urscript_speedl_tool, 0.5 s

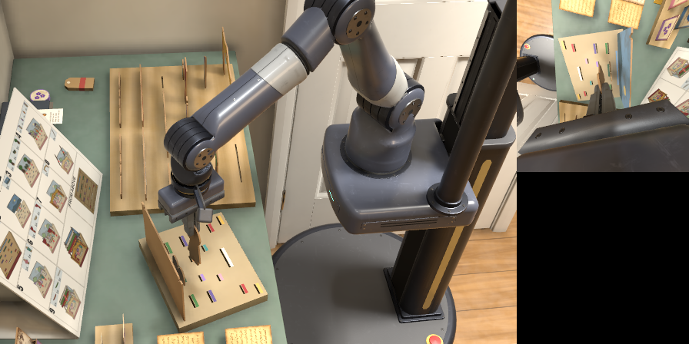R -59 1095 847, 0 100 1, -81 1 -58, 2. Base. Camera 1283, 4 74 67, 100 -6 0

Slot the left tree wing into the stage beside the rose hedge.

speedl(in_tool([0.087, 0.056, 0.102, 0.00, 0.00, 0.26]), a=5)
rq_move(255)
set_base([0.000, 0.000, 0.000])
